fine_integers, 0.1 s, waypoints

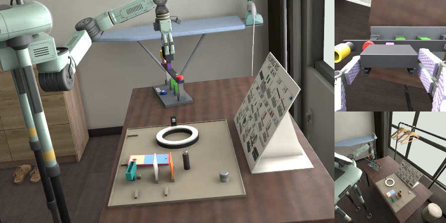R 795 134 987, 2 1 -100, -27 -96 -1, 92. Base. Camera -131 -1684 1497, 41 83 -38, 87 -48 -11
79528,13427,98678,-31018,4233,-254,9229,0,0,0

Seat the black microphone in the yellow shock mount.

79468,13315,101543,-31014,4228,-247,9232,4,8,6
